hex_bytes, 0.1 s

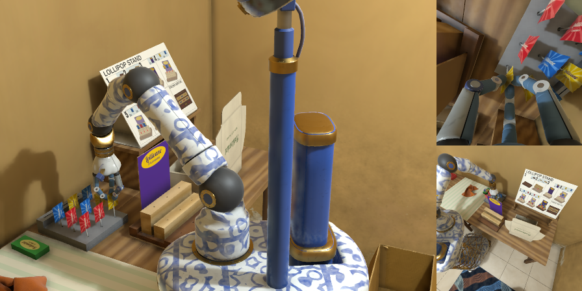R -352 928 1592, 4 100 0, -85 3 53, 9, tips 0 -14 146, 10 7 146, -9 7 145. Base. Camera 1038, 0 43 90, 100 0 0

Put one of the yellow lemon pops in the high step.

81A7C9724800800800FFF800800800800800800800800800800800800
